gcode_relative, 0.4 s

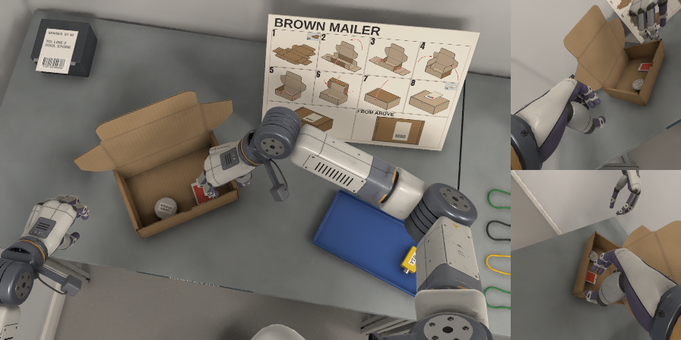R 495 -35 126, 1 0 -100, 9 100 0, 42, tips 15 18 125, 24 75 125, 6 75 125, -10 40 66, -21 39 60. L 494 268 158, 18 -12 -98, -82 53 -21, 26, tips 15 -26 125, 21 -67 126, 4 -67 125, -12 -68 122, -27 -70 109. Camera 129 4 1245, 32 -9 -94, -29 -96 -1

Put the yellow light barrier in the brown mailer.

T1 G91 G1 X-54.4 Y-76.5 Z0.3 A-0.4 B-0.3 C-10.6 S42.1
T2 G91 G1 X0.0 Y0.0 Z0.0 A0.0 B0.0 C0.0 S26.4
